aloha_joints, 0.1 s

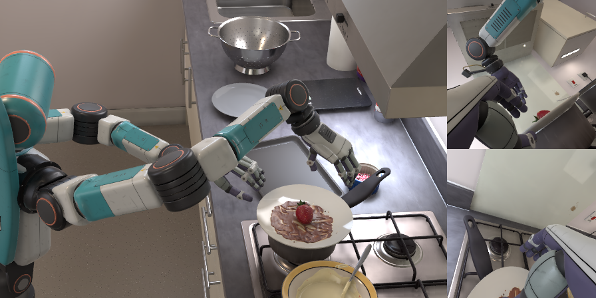R joints -1 122 12 82 84 -80 78, 498 -612 214, 12 -1 -99, 26 -97 4, 76, tips 15 2 122, 21 93 122, 4 93 123, -12 94 120, -28 93 103. L joints 85 -15 -86 81 -34 -17 108, 400 -459 134, 16 -89 -44, -8 43 -90, 31, tips 15 -25 122, 21 -71 123, 4 -71 123, -12 -71 120, -28 -74 108. Torso joints 286. Camera -713 -1236 1243, 64 50 -59, 63 -78 3
[1.477, -0.266, -1.494, 1.422, -0.592, -0.289, 1.878, 0.34, 0.015, -0.025, 0.122, 0.021, -0.071, 0.123, 0.004, -0.071, 0.123, -0.012, -0.071, 0.120, -0.028, -0.074, 0.108, -0.012, 2.127, 0.212, 1.433, 1.473, -1.392, 1.367, 0.81, 0.015, 0.002, 0.122, 0.021, 0.093, 0.122, 0.004, 0.093, 0.123, -0.012, 0.094, 0.120, -0.028, 0.093, 0.103, 0.286]

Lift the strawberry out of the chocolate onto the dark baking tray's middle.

[1.477, -0.267, -1.494, 1.422, -0.592, -0.289, 1.878, 0.34, 0.015, -0.024, 0.122, 0.021, -0.071, 0.123, 0.004, -0.072, 0.123, -0.012, -0.071, 0.120, -0.028, -0.074, 0.107, 0.139, 2.055, 0.164, 1.517, 1.451, -1.412, 1.206, 0.82, 0.015, 0.002, 0.122, 0.021, 0.093, 0.122, 0.004, 0.094, 0.123, -0.012, 0.094, 0.119, -0.028, 0.094, 0.102, 0.286]
